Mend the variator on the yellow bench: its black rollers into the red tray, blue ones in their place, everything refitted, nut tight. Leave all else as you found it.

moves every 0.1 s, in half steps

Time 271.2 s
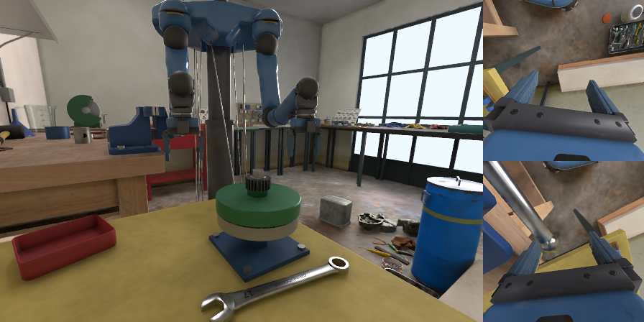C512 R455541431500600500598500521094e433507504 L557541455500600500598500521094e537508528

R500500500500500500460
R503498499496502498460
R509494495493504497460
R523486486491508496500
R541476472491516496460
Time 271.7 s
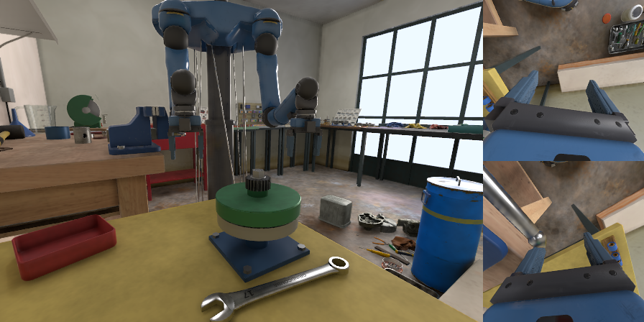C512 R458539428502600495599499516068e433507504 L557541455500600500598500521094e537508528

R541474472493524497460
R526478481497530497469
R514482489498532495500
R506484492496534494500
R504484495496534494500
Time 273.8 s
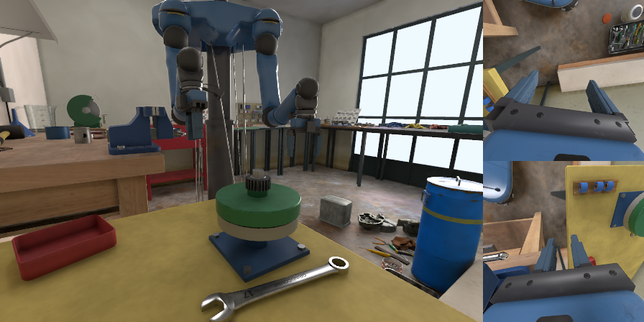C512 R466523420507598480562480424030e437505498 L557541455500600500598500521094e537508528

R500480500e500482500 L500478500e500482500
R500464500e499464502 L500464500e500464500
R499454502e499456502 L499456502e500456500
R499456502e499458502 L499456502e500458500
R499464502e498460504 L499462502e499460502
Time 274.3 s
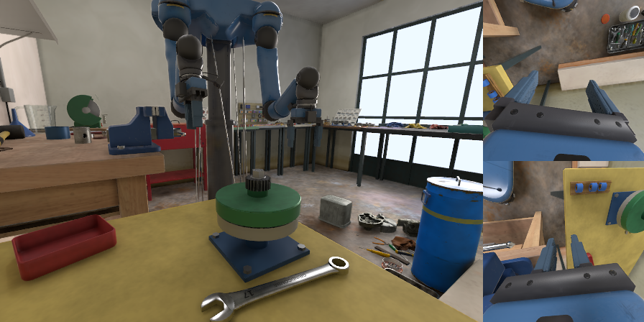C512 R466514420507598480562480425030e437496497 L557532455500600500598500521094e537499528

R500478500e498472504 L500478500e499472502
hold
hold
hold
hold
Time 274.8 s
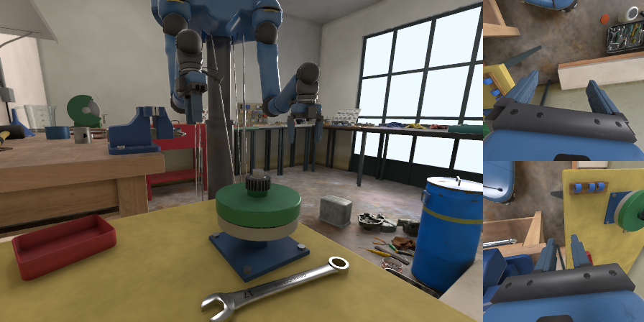C512 R466511420507598480562480425030e437492498 L557529455500600500598500521094e537496528

hold
B501500501
B504501503
B509503507
B514504510
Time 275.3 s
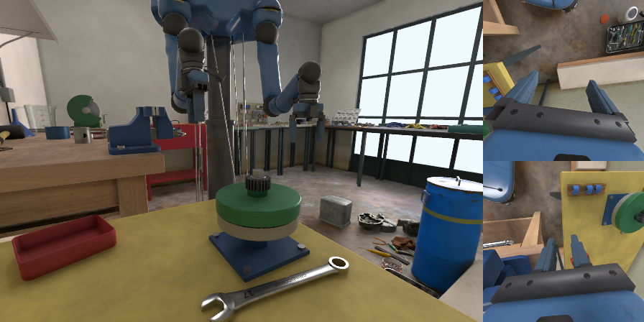C512 R469511419508598479563479426030e439492496 L559529454500600499597500522094e538496527

B518506513
B522507516
B525508520
B528509522
B530510523
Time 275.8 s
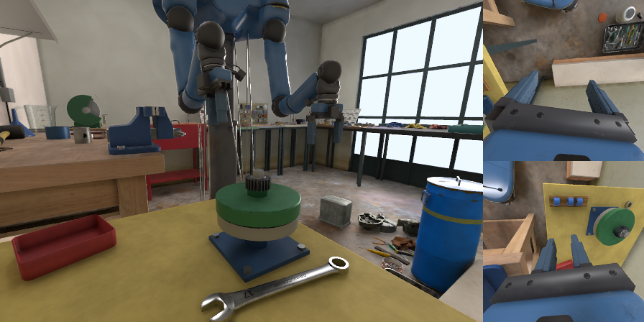C512 R487511406509598480569480430030e450492482 L574529448500600500596500529094e547496520

B532510524
B533510526
B534511527
B534511526
B533511525
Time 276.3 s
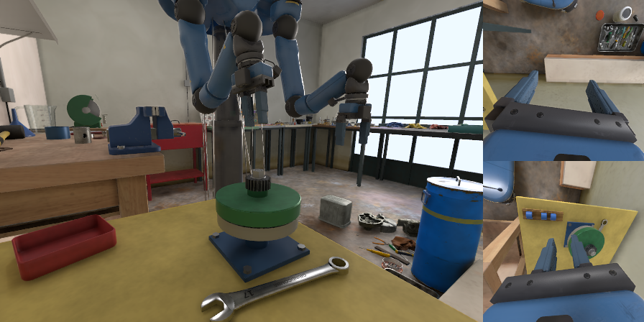C512 R512511391511598481575480437030e468492464 L595529442500600500592500539094e561496511

B532510525
B530510523
B528509521
B525508519
B521506517
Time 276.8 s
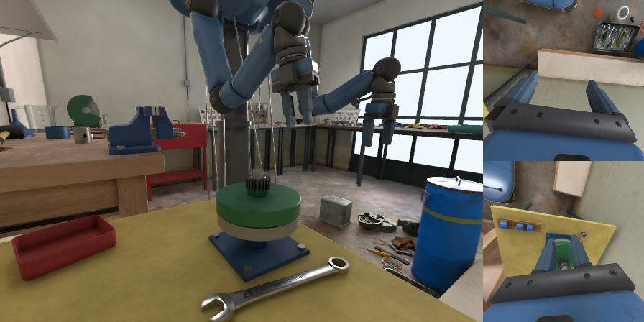C512 R535511381512598482580480444030e485492449 L614529438500600500589500546094e574496504

B517505513
B513504510
B509503507
hold
hold
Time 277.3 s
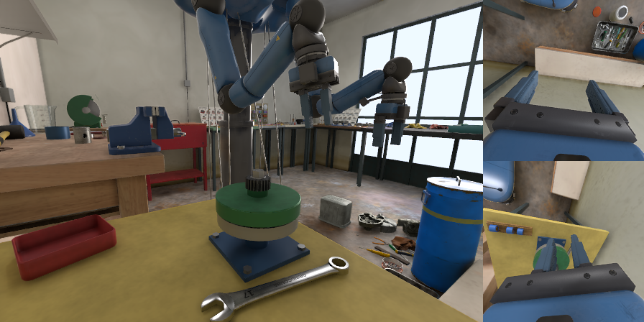C512 R543511378513598483582480446030e493492444 L620529437500600500587500549094e579496502

hold
hold
hold
hold
R494504493501508498500
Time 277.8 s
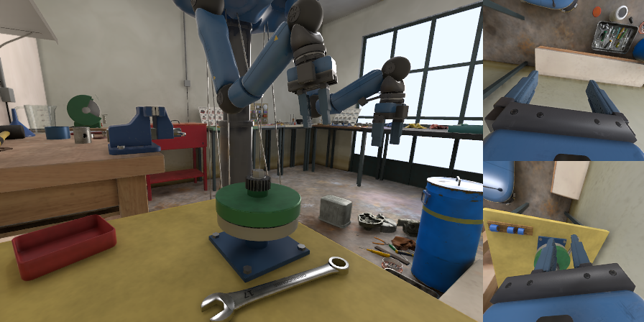C512 R542511378513598483581479445030e492492444 L619529438500600500587500549094e579496502

R486506487502516496500
R477508483505526498500
R470510478509532500500
R469512476510536498500
R470512474510536498500
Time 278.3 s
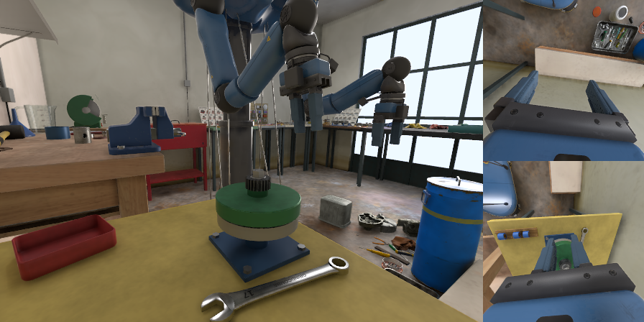C512 R535514373511598486562482424030e491492442 L619529438500600500587500549094e579496502

R470512474509536500500
R470512474508536501500
R469512476506536501500
R469512476507536499500
R467512475507536499500
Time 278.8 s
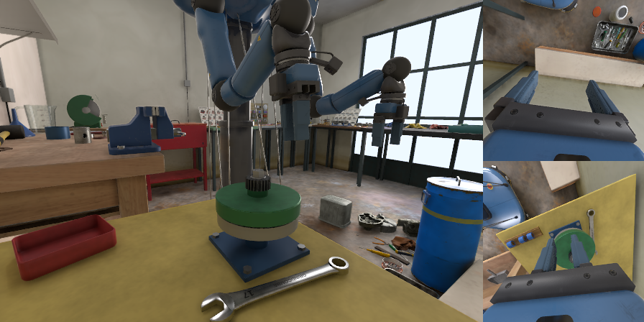C512 R527518365507599491532489406030e489490437 L619529438500600500587500549094e579496502

R468512473506536501500
R470514474506536501500
R469514476506536501500
R469512476505536502500
R470510474505538502500
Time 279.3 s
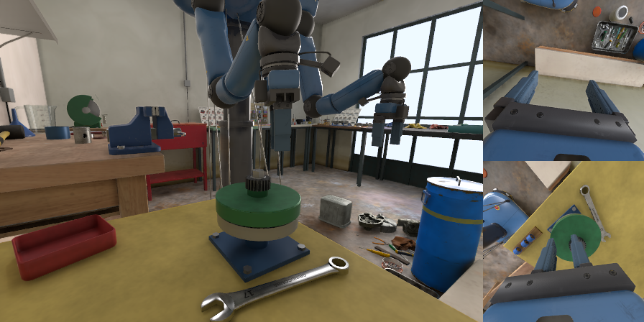C512 R518521358503600495498495400030e488488432 L619529438500600500587500549094e579496502

R470512474505538502500
R469512476504536502500
R469512476504536502500
R469512476505534504500
R476510481503528503500
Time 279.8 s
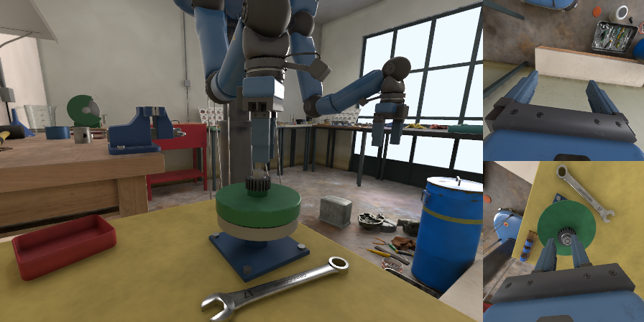C512 R510525351500600499464499407030e486485426 L619529438500600500587500549094e579496502

R484510486502522501500
R492504492502512501500
hold
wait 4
R499500502
hold
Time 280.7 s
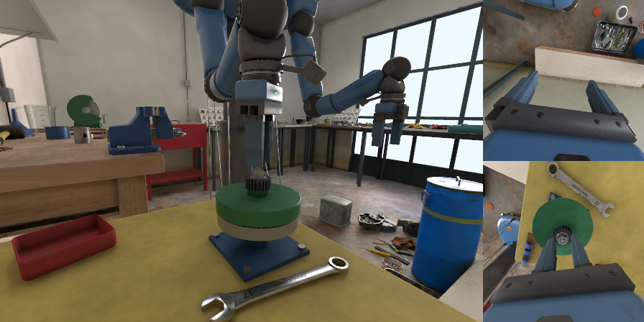C512 R508526350500600500457500410030e485484424 L619529438500600500587500549094e579496502

hold
hold
R499504502500504500500
R498512504500510500500
R498518504
R499520502498504499500
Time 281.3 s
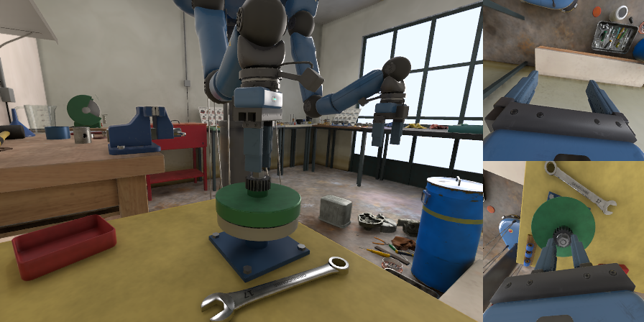C512 R508529351500600500453500412030e485485425 L619529438500600500587500549094e579496502

R499518502
R499514502500500500500
hold
hold
R500500500500500500470
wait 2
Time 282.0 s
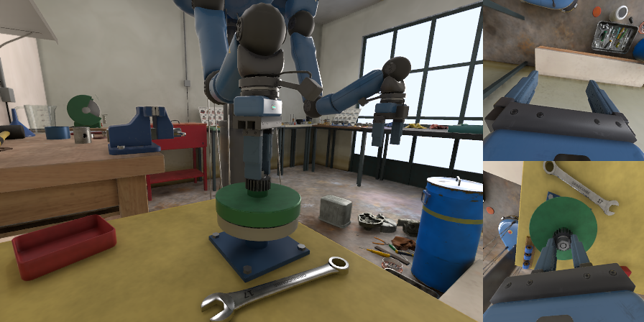C512 R508532351500600500453500412030e485486426 L619529438500600500587500549094e579496502

hold
hold
hold
hold
hold
R500498500500456500500
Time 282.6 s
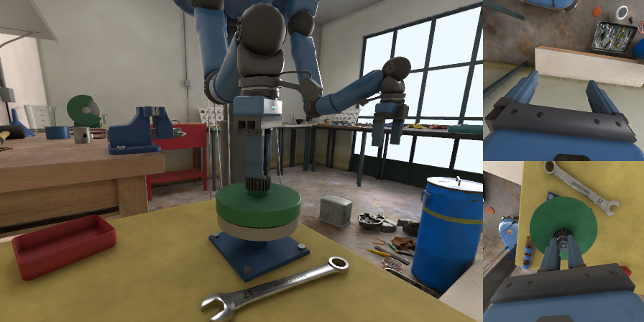C512 R508532351500600500453500412018e485486426 L619529438500600500587500549094e579496502

R500498500500410500500
R500498500500390500500
R500498500500390500500
R500498500500392500500
R500498500500394500500
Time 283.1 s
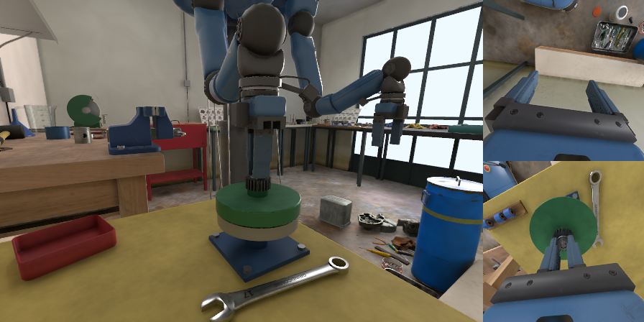C512 R508531351500600500544500410018e485486426 L619529438500600500587500549094e579496502

R500498500500394500500
R500498500500394500500
R500498500500392500500
R500498500502392501500
R500498500502394501500
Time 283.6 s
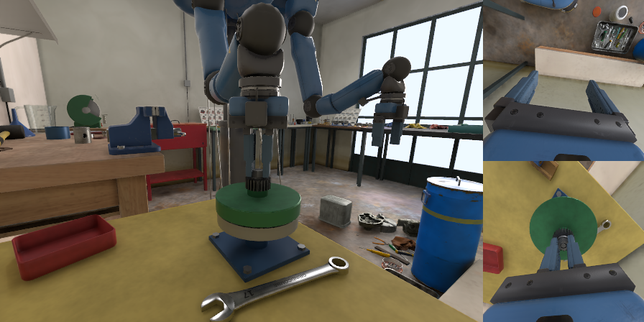C512 R508531351500600500599500490018e485486426 L619529438500600500587500549094e579496502

R500498500500394500500
R500498500502394501500
R500498500502392501500
R500498500500392500500
R500498500500394500500
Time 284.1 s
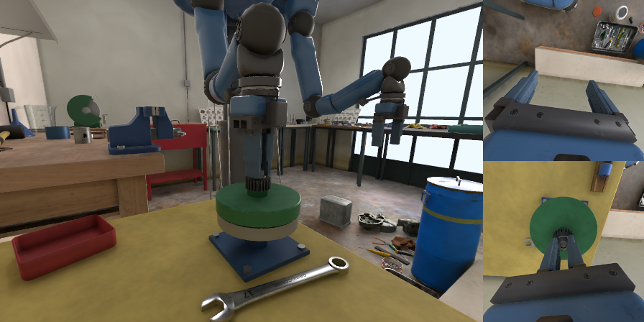C512 R508531351500600500561500579018e485486426 L619529438500600500587500549094e579496502

R500498500500394500500
R500498500500392500500
R500498500500392500500
R500498500500392500500
R500498500499394502500
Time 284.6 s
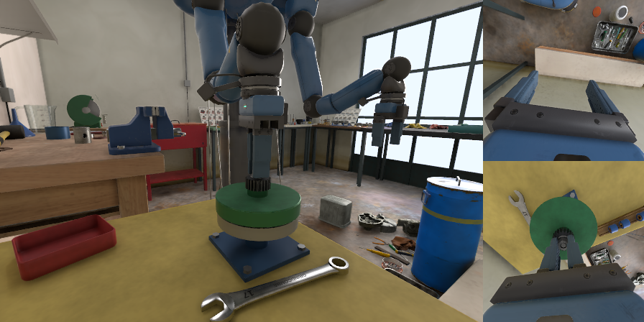C512 R508531351500600500465500593018e485486426 L619529438500600500587500549094e579496502

R500498500499394502500
R500498500500394500500
R500498500499394502500
R500498500499392502500
R500498500499400502500
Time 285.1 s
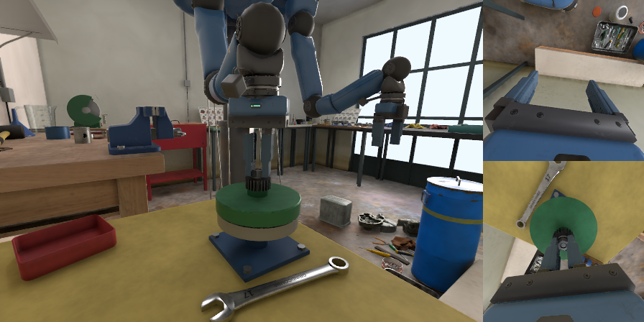C512 R508531351500600500402500519018e485486426 L619529438500600500587500549094e579496502

R500498500499438502500
hold
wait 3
R500498500499500502514
hold
hold
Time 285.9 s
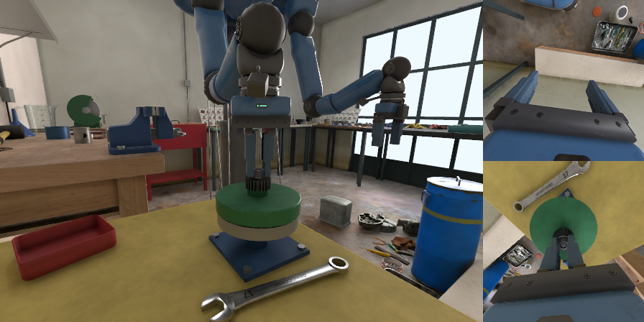C512 R508531351500600500400500492018e485486426 L619529438500600500587500549094e579496502

hold
hold
R500500500500500500500
R500500500500508500500
R497500501500544500500
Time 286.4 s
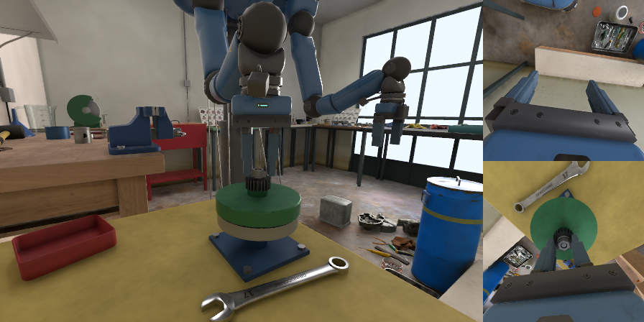C512 R508531351500600500400500494032e485486426 L619529438500600500587500549094e579496502

R499500502500584500500
R499500502500602500500
R500500500500606500500
R500500500500606500500
R500500500500606500500
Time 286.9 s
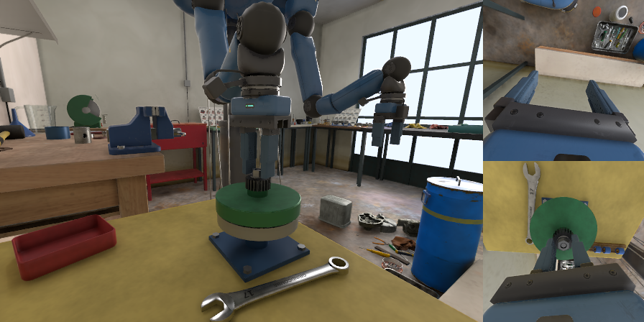C512 R508531351500600500434500575032e485485426 L619529438500600500587500549094e579496502

R500500500500606500500
R500498500500606500500
R500498500500604500500
R499500502500606500500
R499500502500606500500
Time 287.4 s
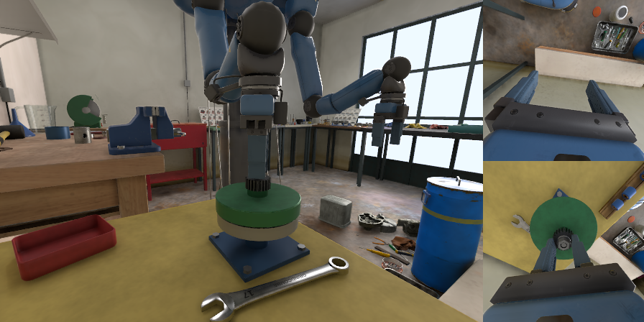C512 R508531351500600500529500596032e485485426 L619529438500600500587500549094e579496502

R500500500500606500500
R500498500500606500500
R500498500499604502500
R500500500499604502500
R500500500498606499500
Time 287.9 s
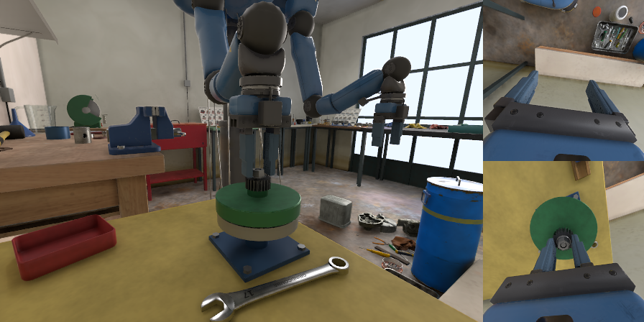C512 R508531351499600500596501527032e485485426 L619529438500600500587500549094e579496502

R499500502498606499500
R499500502500606500500
R500498500500606500500
R500498500500606500500
R500500500500606500500
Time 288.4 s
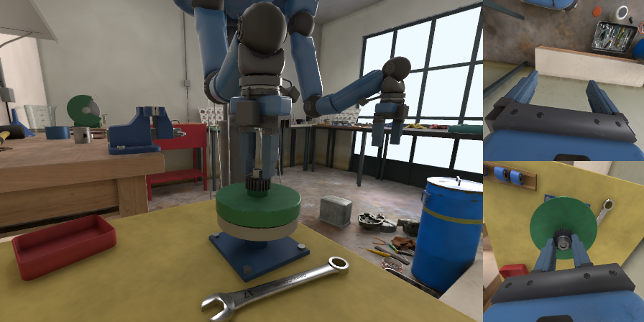C512 R508531351499600500574501433032e485485426 L619529438500600500587500549094e579496502

R500500500498606499500
R500498500498606499500
R499498502500606500500
R500500500500606500500
R500500500500598500500
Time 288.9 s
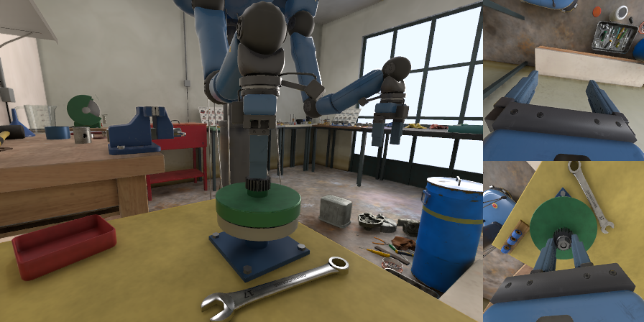C512 R508531351499600500483500402032e485485426 L619529438500600500587500549094e579496502

R500500500500560500500
R500500500500520500500
hold
R499498502498500499468
hold
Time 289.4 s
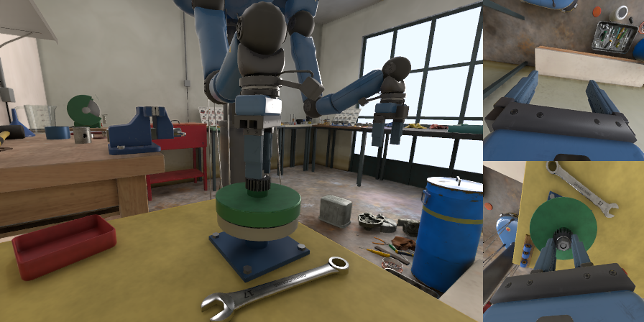C512 R508531351500600500457500410032e485486426 L619529438500600500587500549094e579496502

hold
hold
R500500500
hold
R500500500502492501500
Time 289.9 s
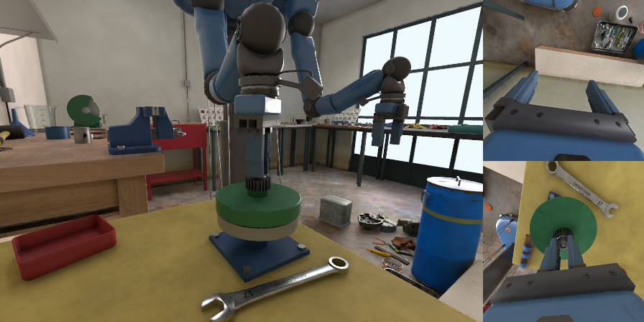C512 R508531351500600499457499410018e485486426 L619529438500600500587500549094e579496502

R500500500502454501500
R500500500502416501500
R500500500502398501500
R500500500502394501500
R500500500502394501500
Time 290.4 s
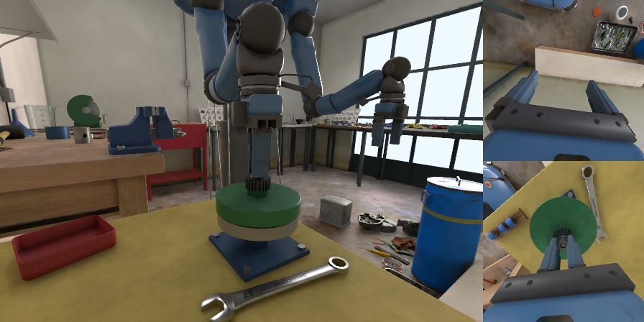C512 R508531351500600500519500402018e485486426 L619529438500600500587500549094e579496502

R500500500502394501500
R500500500501394503500
R500500500501394503500
R500500500501394503500
R500500500501394503500
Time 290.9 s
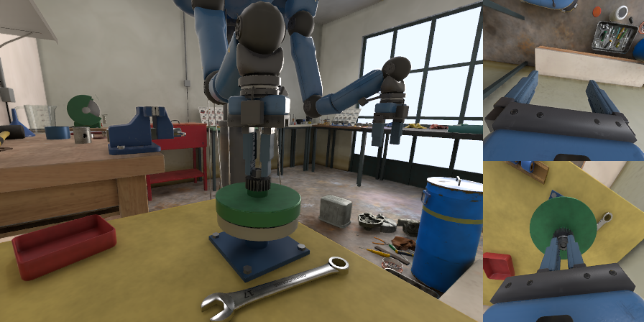C512 R508531351500600500596500473018e485486426 L619529438500600500587500549094e579496502

R500500500499394502500
R500500500499394502500
R500500500499394502500
R500500500499396502500
R500500500499396502500
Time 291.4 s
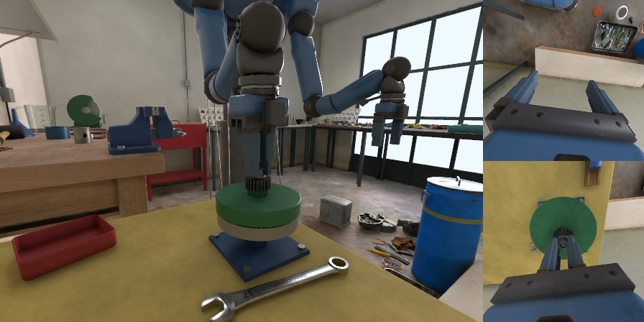C512 R508531351500600500574500567018e485485426 L619529438500600500587500549094e579496502

R500500500499394502500
R500500500499394502500
R500500500499394502500
R500500500500394500500
R500500500500394500500
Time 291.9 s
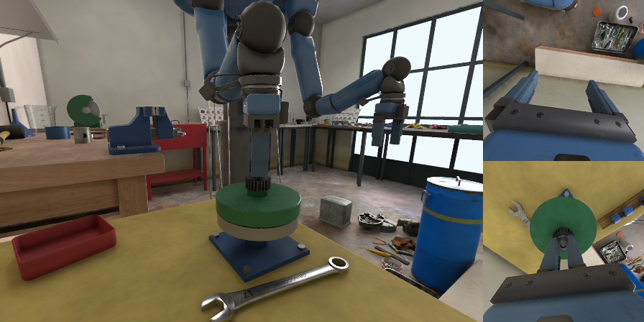C512 R508531351500600500483500599018e485485426 L619529438500600500587500549094e579496502

R500500500500394500500
R500500500500394500500
R500500500500394500500
R500500500500394500500
R500500500500394500500
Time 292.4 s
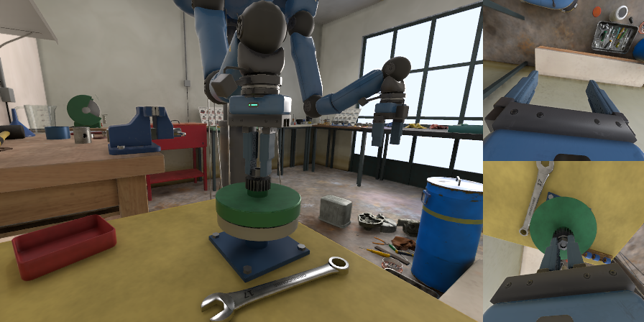C512 R508531351500600500408499539018e485485426 L619529438500600500587500549094e579496502

R500500500500402500500
R500500500500438500500
R500500500500478500500
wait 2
R500500500500500500514
hold
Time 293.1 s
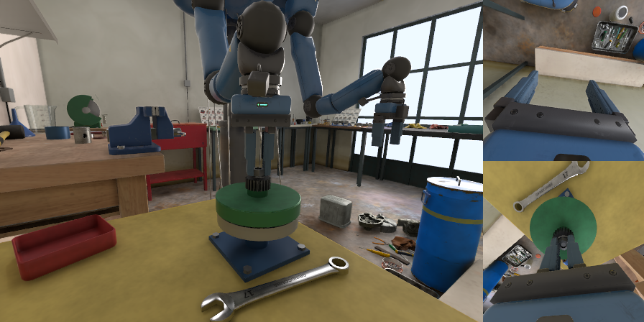C512 R508531351500600500400500492018e485486426 L619529438500600500587500549094e579496502

hold
hold
hold
hold
R500498500500524500500
